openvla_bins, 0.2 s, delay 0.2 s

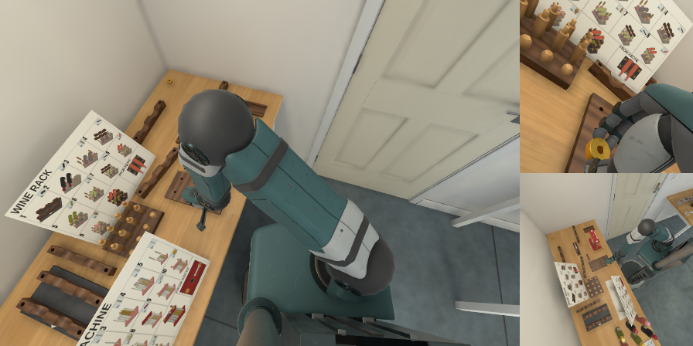R -223 115 840, 0 45 90, -86 -46 23, 20, tips 15 29 124, 24 64 125, 6 63 125. Base. Head 4 64. Camera 929, 0 -45 -90

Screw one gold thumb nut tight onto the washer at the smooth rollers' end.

135 93 132 128 135 143 13 128 128 128 128 128 128 128 128 128 128 128 128 128 128
